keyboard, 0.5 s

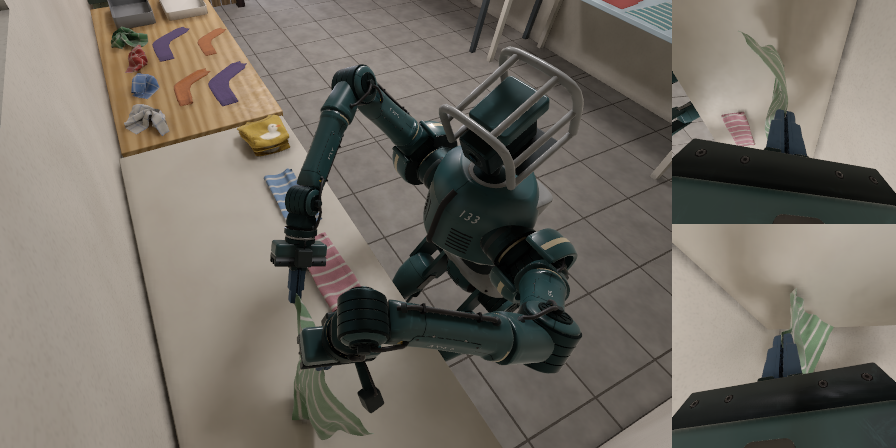R -80 768 433, -9 74 -66, 93 31 22, 2. L -13 651 246, -24 96 10, -95 -22 -20, 2. Base. Camera 1879, 1 77 64, 100 -1 0

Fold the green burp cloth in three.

R> a7 r33 s5 i6 q1 j4 x2 L> d6 s19 i7 q3 j3 x2
